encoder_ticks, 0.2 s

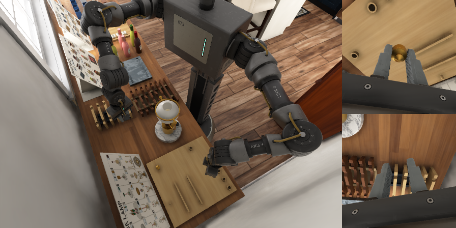R joints 108 0 -123 83 -59 21 85, 560 -51 273, 0 0 -100, 100 -3 0, 27. L joints 92 59 -118 109 -64 -8 73, 438 418 158, 1 0 -100, 91 42 1, 24. Torso joints 867. Base. Camera 720 412 1079, -36 -33 -87, -68 74 0
3275,2053,649,2992,1371,2293,3012,27,3100,2716,701,3290,1315,1962,2881,24,867,0,0,2048

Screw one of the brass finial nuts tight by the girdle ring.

3275,2053,649,2992,1372,2292,3012,27,3140,2665,721,3374,1265,1975,3015,0,867,0,0,2048
